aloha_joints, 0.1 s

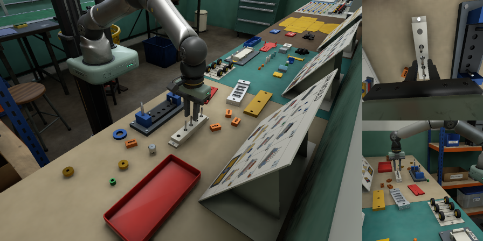R joints -6 59 -32 59 29 69 67, 710 -102 71, 0 0 -100, -100 0 0, 24. Torso joints 474. Camera 1042 -588 516, -48 62 -63, 79 61 0
[-0.102, 1.029, -0.551, 1.028, 0.503, 1.204, 1.175, 0.22, 0.474]

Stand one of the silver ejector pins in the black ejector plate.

[-0.102, 1.040, -0.545, 1.039, 0.507, 1.180, 1.171, 0.22, 0.474]
